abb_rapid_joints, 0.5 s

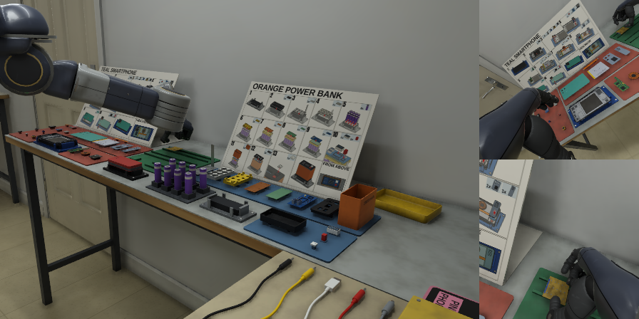R joints 25 72 -87 74 52 -49 65, 627 -17 39, 0 38 -92, 100 -1 0, 26, tips 15 18 108, 17 74 107, 6 44 73, -10 40 65, -21 39 59. L joints -75 -66 146 125 93 -112 8, 268 393 236, 0 0 -100, -100 0 0, 96, tips 15 12 123, 21 -106 124, 4 -106 125, -13 -107 122, -28 -104 102. Torso joints 525. Base. Camera -256 -1059 385, 74 61 -29, 64 -76 3
T_ROB_R: MoveAbsJ [25.3,71.9,-87.2,74.5,52.1,-49.4,64.9], vmax, fine, tool0;
T_ROB_R: g_MoveTo 25.7;
T_ROB_R: Set_thumb [15.3,17.8,108.2];
T_ROB_R: Set_index [16.5,73.5,106.8];
T_ROB_R: Set_middle [6.0,43.5,73.0];
T_ROB_R: Set_ring [-10.1,40.2,65.0];
T_ROB_R: Set_little [-21.3,39.0,58.9];
T_ROB_L: MoveAbsJ [-75.5,-66.5,146.1,125.1,92.8,-112.1,8.4], vmax, fine, tool0;
T_ROB_L: g_MoveTo 96.0;
T_ROB_L: Set_thumb [15.0,12.0,123.1];
T_ROB_L: Set_index [21.1,-105.7,124.2];
T_ROB_L: Set_middle [4.0,-106.2,125.3];
T_ROB_L: Set_ring [-12.5,-106.9,121.5];
T_ROB_L: Set_little [-28.2,-104.4,102.2];
Set_torso [524.9];
Set_base [0.0,0.0,0.0];

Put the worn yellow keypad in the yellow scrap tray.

T_ROB_R: MoveAbsJ [24.8,69.5,-87.8,72.8,49.8,-47.1,65.0], vmax, fine, tool0;
T_ROB_R: g_MoveTo 26.2;
T_ROB_R: Set_thumb [16.5,18.1,106.7];
T_ROB_R: Set_index [16.6,75.4,107.8];
T_ROB_R: Set_middle [6.1,43.6,73.8];
T_ROB_R: Set_ring [-10.0,40.0,65.8];
T_ROB_R: Set_little [-21.3,38.9,59.7];
Set_base [0.0,-0.2,0.0];
